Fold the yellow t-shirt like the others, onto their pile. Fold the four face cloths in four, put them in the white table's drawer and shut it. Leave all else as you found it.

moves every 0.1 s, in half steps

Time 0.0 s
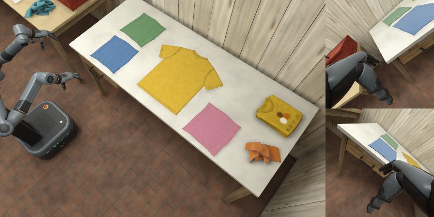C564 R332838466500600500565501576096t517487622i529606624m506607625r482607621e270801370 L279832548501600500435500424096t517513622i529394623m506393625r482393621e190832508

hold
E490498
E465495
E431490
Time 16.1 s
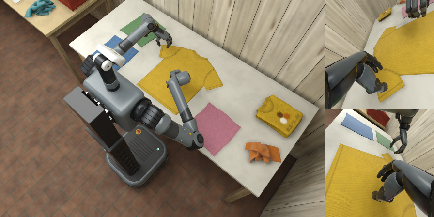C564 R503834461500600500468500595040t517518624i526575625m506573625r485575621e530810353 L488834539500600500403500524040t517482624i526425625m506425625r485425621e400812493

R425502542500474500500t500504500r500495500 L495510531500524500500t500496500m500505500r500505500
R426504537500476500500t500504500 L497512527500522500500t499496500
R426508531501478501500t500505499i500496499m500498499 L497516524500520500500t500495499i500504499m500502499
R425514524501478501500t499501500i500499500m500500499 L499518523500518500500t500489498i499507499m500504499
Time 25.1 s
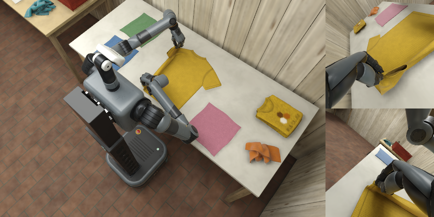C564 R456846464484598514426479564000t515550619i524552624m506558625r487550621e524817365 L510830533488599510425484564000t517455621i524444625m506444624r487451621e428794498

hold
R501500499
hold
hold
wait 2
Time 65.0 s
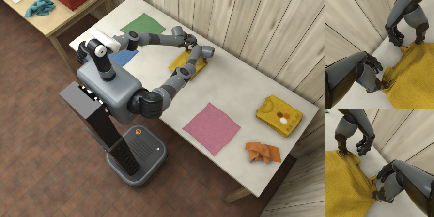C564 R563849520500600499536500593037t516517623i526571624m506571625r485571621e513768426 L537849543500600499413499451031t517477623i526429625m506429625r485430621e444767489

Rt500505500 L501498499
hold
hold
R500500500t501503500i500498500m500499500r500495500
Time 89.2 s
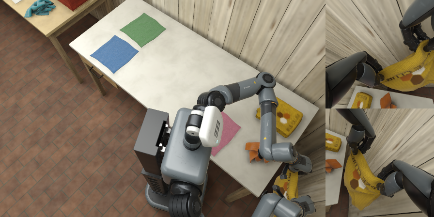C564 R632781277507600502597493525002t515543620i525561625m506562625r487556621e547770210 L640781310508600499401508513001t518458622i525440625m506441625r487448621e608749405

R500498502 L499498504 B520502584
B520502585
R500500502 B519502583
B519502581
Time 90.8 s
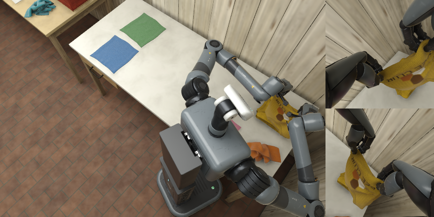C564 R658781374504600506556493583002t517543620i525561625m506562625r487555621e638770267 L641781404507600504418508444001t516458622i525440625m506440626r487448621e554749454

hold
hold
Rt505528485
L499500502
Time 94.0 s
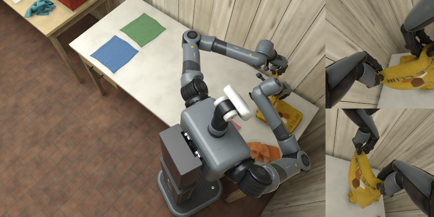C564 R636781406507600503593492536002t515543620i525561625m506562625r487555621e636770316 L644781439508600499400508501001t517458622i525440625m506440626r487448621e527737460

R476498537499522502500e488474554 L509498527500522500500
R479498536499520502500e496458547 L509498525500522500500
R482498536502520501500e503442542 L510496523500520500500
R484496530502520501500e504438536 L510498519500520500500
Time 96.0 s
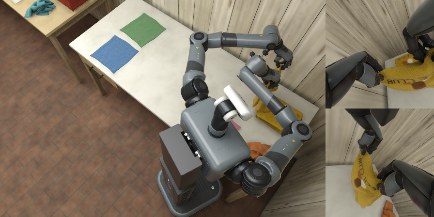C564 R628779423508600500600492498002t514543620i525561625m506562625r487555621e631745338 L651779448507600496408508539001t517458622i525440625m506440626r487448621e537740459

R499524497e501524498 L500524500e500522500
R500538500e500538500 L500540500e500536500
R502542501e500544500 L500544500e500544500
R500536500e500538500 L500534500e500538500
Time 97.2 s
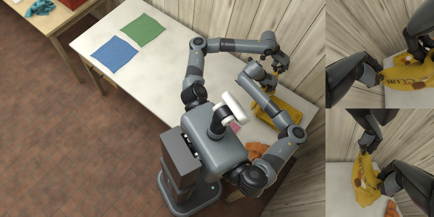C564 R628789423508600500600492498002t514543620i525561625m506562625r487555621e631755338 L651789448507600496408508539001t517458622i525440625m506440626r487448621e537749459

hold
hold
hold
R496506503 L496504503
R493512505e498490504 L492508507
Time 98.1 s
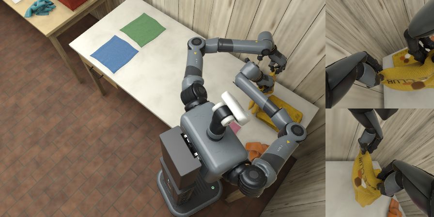C564 R626794425507600500600493498002t514543620i525561625m506562625r487555621e631753340 L648793450507600496408508539001t517458622i525440625m506440626r487448621e535750459

R496522503e498494504 L497518501
R498524499e501498498 L500520500
R502528496e505492496 L501522498
R505532494e505482498 L505526496
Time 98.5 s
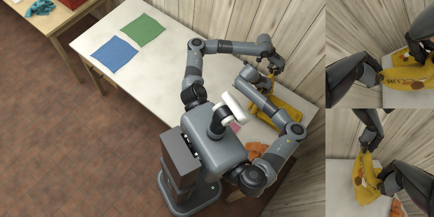C564 R626800424507600501600493498002t514543620i525561625m506562625r487555621e631751340 L648798450507600496408508539001t517458622i525440625m506440626r487448621e534751459

R508526493e506482497 L509522491
R512516490e509490491 L513514489
R515508485e513486489 L516508486
R519504481e516482481 L521504482
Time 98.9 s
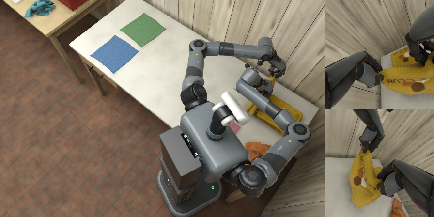C564 R629804422507600500600493498002t514543620i525561625m506562625r487555621e633748338 L651801448507600496408508539001t517458622i525440625m506440626r487448621e537754459

R524502479e517474480 L525502477
R528500476e518470478 L530500473e516500495
R530502473e520478474 L531502471e531510493
R530502473 L532502474
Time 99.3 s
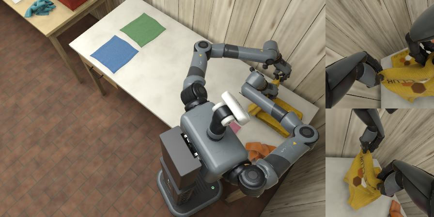C564 R635804417507600500600493498002t514543620i525561625m506562625r487555621e637743333 L658801442507600496408508539001t517458622i525440625m506440626r487448621e542755458

R528502476 L532502474
R528504476 L528504476
R525506477 L525506477
R525506477 L526506475
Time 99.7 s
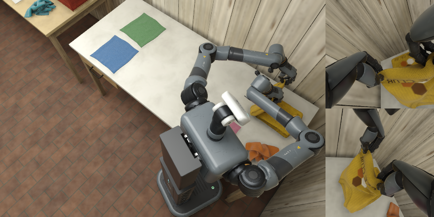C564 R641805412507600500600493498002t514543620i525561625m506562625r487555621e641743327 L664802437507600496408508539001t517458622i525440625m506440626r487448621e549757456

R525508477 L525508477
R524508479 L524508479
R522508480 L524510479
R521510482 L524510481
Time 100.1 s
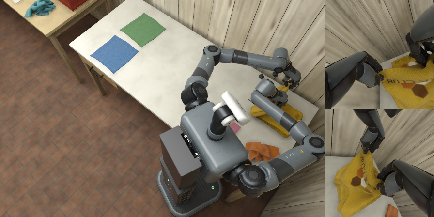C564 R646807407507600500600493498002t514543620i525561625m506562625r487555621e643744322 L669805432507600496408508539001t517458622i525440625m506440626r487448621e554759453

R521510482e510498480 L521510482
R518510482e509496482 L521510482
R517510484e509498482 L518512482
R515514483 L517514484
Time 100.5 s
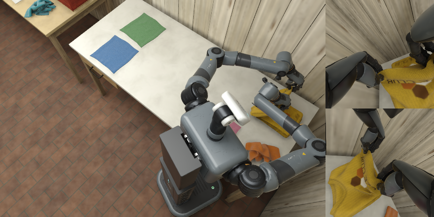C564 R650810403507600500600493498002t514543620i525561625m506562625r487555621e645743318 L673807429507600496408508539001t517458622i525440625m506440626r487448621e559760451

R516512486 L516514486
R515512488 L515512488
R513512489 L514512487
R510512489 L513510489
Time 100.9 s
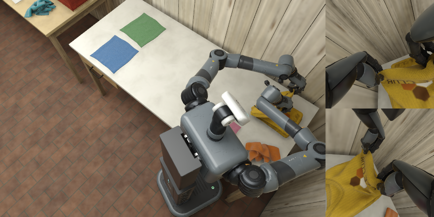C564 R653812401507600500600493498002t514543620i525561625m506562625r487555621e646745315 L676810426507600496408508539001t517458622i525440625m506440626r487448621e562762449

R510512489 L512510490
R508510493 L509510491
R505504496 L505506496
hold
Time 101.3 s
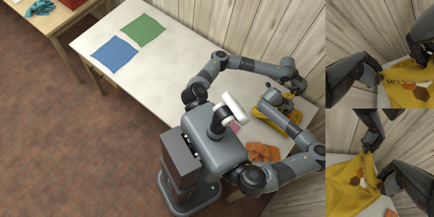C564 R655814400507600500600493498002t514543620i525561625m506562625r487555621e647745314 L678812424507600496408508539001t517458622i525440625m506440626r487448621e564763447

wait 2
R500500500
hold
L501500498
R504502497 L505502494
R508506493501500498500 L511504492
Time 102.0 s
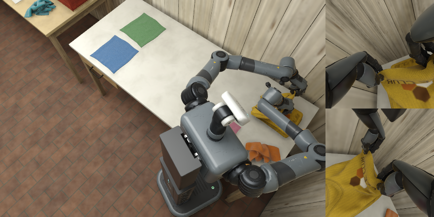C564 R655814400507600500600493498002t514543620i525561625m506562625r487555621e647746313 L679812424507600496408508539001t517458622i525440625m506440626r487448621e565763447

R514508489 L514508489
R515510488 L518510487
R515510488 L519512485
R515512488 L519512485
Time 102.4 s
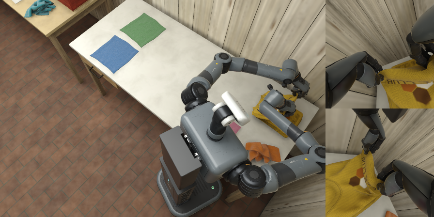C564 R658816397507600501600493498002t514543620i525561625m506562625r487555621e648746311 L682814421507600496408508539001t517458622i525440625m506440626r487448621e568764444

R517514489 L521514486
R518516487e503498490 L521516486
R518518487 L522518484503500499500
R519518485 L522520484
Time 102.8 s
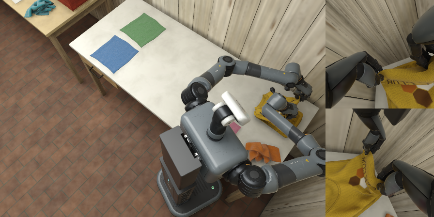C564 R662820395507600501600493498002t514543620i525561625m506562625r487555621e648747309 L687818418507600497408508539001t517458622i525440625m506440626r487448621e573766440

R519520485 L520522483
R519520485 L520522483
R517524484 L520524483
R517526484 L520526483
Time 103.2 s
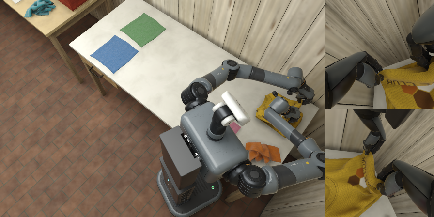C564 R666824391507600501600493498002t514543620i525561625m506562625r487555621e649749306 L691823415507600497408507539001t517458622i525440625m506440626r487448621e578768435

R516528486 L519528485
R516528486 L518528487e522502475
R516526486501500498500 L515530488
R515526488 L515528488
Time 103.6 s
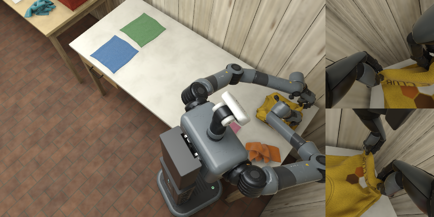C564 R670830389508600501600492498002t514543620i525561625m506562625r487555621e649752303 L695829412507600497408508539001t517458622i525440625m506440626r487448621e582769429

R513526489 L513528489
R511524488e500508496 L513526489
R510522489e500506500 L510526489
R509522491e500504500 L507526490
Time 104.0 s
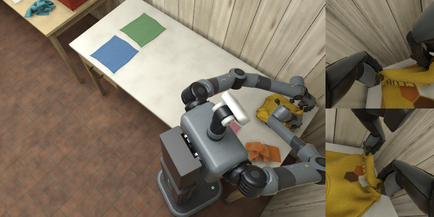C564 R672835386508600501600492498002t514543620i525561625m506562625r487555621e649754302 L698834409507600497408508539001t517458622i525440625m506440626r487448621e586771423

R507522490e500506496 L504522493
R506518492e499512497 L505520494
R505516491e499512497 L505520494
R504514493e500504500 L503516495
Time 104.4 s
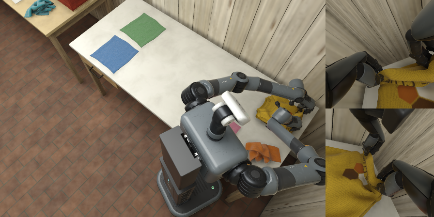C564 R674840385508600501600492498002t514543620i525561625m506562626r487555621e649755302 L699840408507600497408508539001t517458622i525440625m506440626r487448621e588772419

R503510495e500504500 L502510496
hold
hold
hold
R500502500
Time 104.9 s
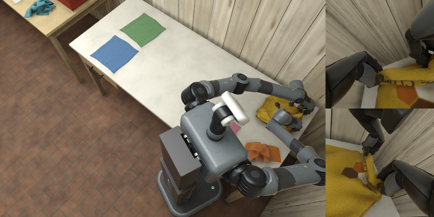C564 R674841384508600501600492498002t514543620i525561625m506562626r487555621e649756301 L699841407507600497408508539001t517458622i525440625m506440626r487448621e588772418

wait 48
R501500498t507526487i498479491m500487494 Lt504472485i498522491m500513494
Rt505513495i499487495m500491496r500502500 L503500499t502484493i499514495m500509496r500497500
R506498497t503492502i500501499m500501498r499508499 L505498496t500505500i500500498m500498498r499492499
R508498493t502489503i500501500m500499499r499506499 L508498493t500508502i500500499m500500499
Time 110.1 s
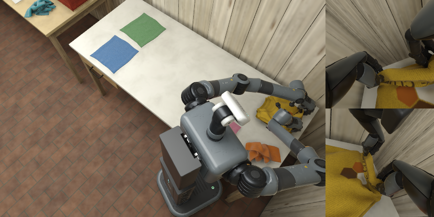C564 R675841383508600501600492498006t516540621i525561624m506562624r486559621e649756301 L700840407507600497408508539005t517461622i525440624m506439625r487444621e589772417

R511496492t502482503i501507500m500505499r499509500 L511496492t500514502i501494500m500495499r499489500
R512494490t500487502i500504500m500502500r500504500 L512494490t500510502i500496501m500497500r500495501
R512488490t500484501i501507500m500507500r499508500 L510488489t500514500i501492500m500493500r499492500
R508482493t500482499i501509500m500510500r499511500 L508484493t500517499i501490500m500489500r499489500
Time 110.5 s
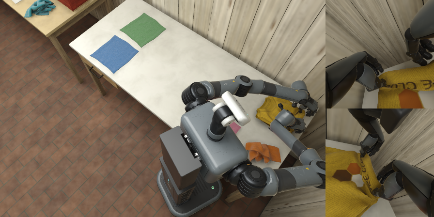C564 R677839381508600501600492498029t517523624i525568625m506567624r486567621e650755299 L702839405507600497408508539025t517475624i525434625m506434625r486434621e591771413

R505474496t500484499i501512500m500513500r499512500 L507474495t500514500i501487500m500486500r499489500
R505466496t500494499r499509500 L505466496t500507500i501490500r499489500
R502458496t500501500 L502456496
R497456496e503468490 L497454496
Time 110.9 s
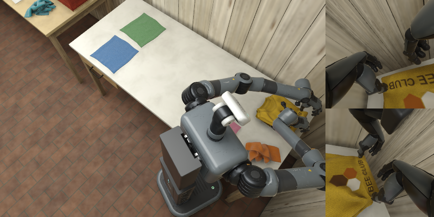C564 R678831380508600501600492498049t517513623i526578624m506578624r485578621e650751296 L703831404507600498408508539047t517485623i526422625m506422625r485422621e591769416

R497470496e503478499 L496470498
hold
hold
hold
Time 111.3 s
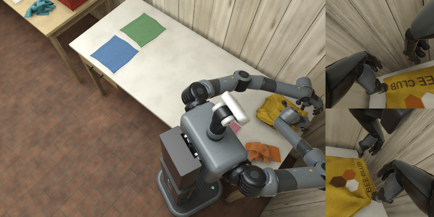C564 R678829380508600501600492498048t517514623i526578624m506578624r485578621e650748296 L703829404507600498408508539047t517485623i526422625m506421625r485421621e590768419

hold
hold
R497500501
R497500501
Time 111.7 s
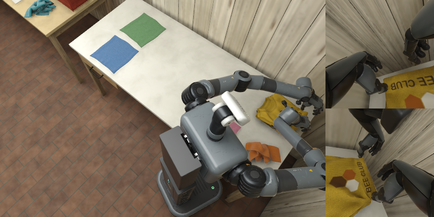C564 R677829380508600501600492498048t517515623i526578624m506578624r485578621e650748296 L703829404507600497408508539047t517485623i526422625m506421625r485421621e590768418

hold
hold
R492490489498494499500t499501500 L485488499500496500500t500499500i500501500m500501500r500501500
R485480477498488499500t499502500i500498500m500498500r500499500 L467476499498492499500t500498500i500502500m500502500r500502500
R478474468499484497500t500506500m500499500 L448470500498488499500t500494500m500501500e451496578
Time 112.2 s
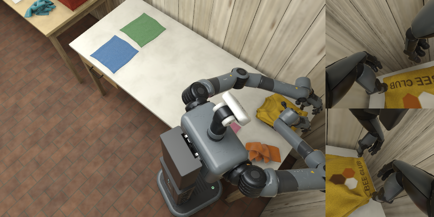C564 R677827379508600500600492501047t517515623i526578624m506578624r485578621e651746292 L701827404507600498408508537046t517485623i526422625m506422625r485422621e586768425

R476472463499482497500t500502500m500498500r500498500 L440468498498486499500t500498500i500502500m500502500r500502500
R480474456498480499500t500504500i500498500r500498500 L431472498500486500500t500496500i500502500
R482478452499478502500t500509499i500495500m500497500r500498500 L426474495499486502500t500493499i500505500m500503500r500502500
R482480448499480502500t500501500i500499500m500500501 L421476495498486504500t500499500i500501500m500501500
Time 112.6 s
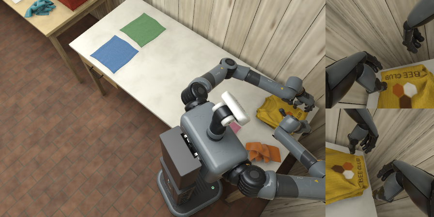C564 R672821369509600501598491517039t517521623i526575624m506576624r485576621e650741279 L685820404508600498404509526038t517479623i526425625m506424624r485424621e573768440

R483482446499482502500t500505500i500497500m500498500r500498500 L421478495498488504500t500495500i500503500m500502500r500502500
R487486443499482502500t500496501i500501500e480472431 L419480496501488503500t500503500i500499500m500501500
R491488444499482502500t500498500m500499499 L419482496501488503500t500502500
R496490446499482502500t500497500i500500501m500499500 L425486497500490504500i500499500
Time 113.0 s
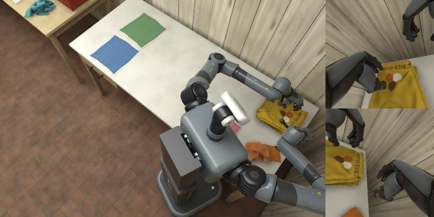C564 R668818357507600502595493530037t517521624i526574624m506574624r485574621e646736264 L668816403507600499402507517036t517479623i526426625m506426624r485426621e559768449

R499492450498484504500t500499500i500499500m500499500r500499500 L431490498500492504500m500501500r500501500
R501496455498488504500 L441494496498492504500i500501500
R501498464499490502500 L452498497499494502500
R501500480 L473500500501496503500
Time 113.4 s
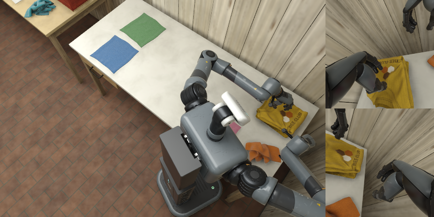C564 R668817348505600502591495540037t517520624i526573625m506574624r485574621e640734253 L655814403506600499401506511036t517480623i526427625m506427624r485426621e549768453

R501500494 Le498492504
hold
hold
hold
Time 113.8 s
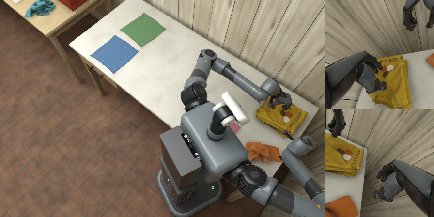C564 R668817347505600502591495541037t517520624i526573625m506574624r485573621e639734252 L654814403505600499401505510036t517480623i526427625m506427624r485427621e549767453

hold
R496502498500492500500 L512502495500494500500t500502500i500498500m500498500r500498500
R496508495501486498500r500499500 L527508491500488500500t500503500i500497500m500496500r500497500
R495514493501482498500t500504500i500498500m500499500 L536512487499482502500t500504500i500495500m500495500r500496500
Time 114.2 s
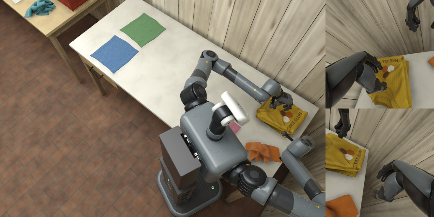C564 R667817347505600502589494545037t517520624i526573625m506574624r485573621e638734251 L656815402505600499400505506039t517481623i526426625m506425624r485425621e552768452

R493516492500478500500t500501500i500499500 L540512485499480502500i500497500m500497500
R490518493500474500500t500504499i500498500 L541512483501478503500t500506500i501495500m500495500r500495500
R490520493503472499500t500499500m500499500r500499500 L542514484501474503500t500503500i500498500m500498500r500497500
R488524492503470499500t500499500 L545518483502472501500t500507500i501493500m500493500r499493500
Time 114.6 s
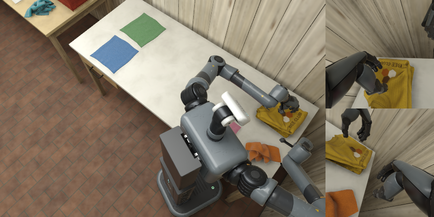C564 R665821345505600504579493561032t517523623i526571624m506573624r485572621e636735247 L665818398503600499401503489049t517486623i527421625m506420624r484420621e562772446

R488526492501468498500t500499500m500498500r500499500e491500486 L545520483502472501500t500502500i500498500m500498500r500498500
R487530491501468498500t500503500i500499500m500499500 L542520484499470502500t500507500i501493500m500494500r499494500
R486532493503466499500t500501500r500499500 L541522485499470502500t500502500i500499500m500499500r500499500
R484534492503466499500t500503500i500498500 L536524487501470503500t500507500i501493500m500493500r499493500
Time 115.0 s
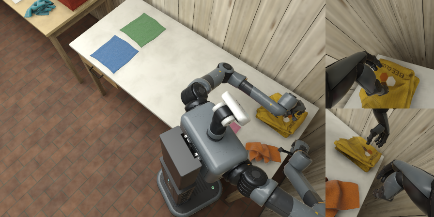C564 R663828344505600506562492578031t517524623i526570624m506571624r485571621e634736245 L674823395501600500406501467060t517491623i527415625m506415624r484415621e573776436

R485534490501466498500t500499500i500501500 L533524488502472501500t500502500i500499500m500498500r500498500
R483538489501466498500i500501500 L528524490500476500500t500507500i501493500m500493500r499493500
R484538492502468501500 L525524491501478498500t500502500i500498500m500499500r500498500
R483538493502470501500 L522524493501478498500t500507500i501493500m500493500r499493500
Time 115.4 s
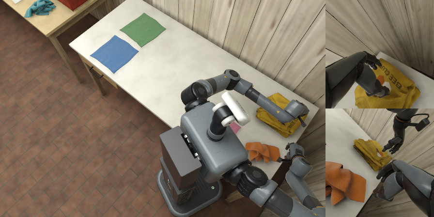C564 R659836342504600508540491591032t517523623i526571624m506571624r485571621e634740243 L681828393500600500414500450070t517497623i528410625m506410625r484410621e580778426

R485538494502472501500 L519524494500480500500t500502500i500498500m500498500r500498500
R486538493500474500500 L516522495500484500500t500507500i501493500m500493500r499493500
R488534494501476498500 L513520496500486500500t500502500i500498500m500498500r500498500
R488528496503480499500 L508518497501486498500t500507500i501493500m500493500r499493500
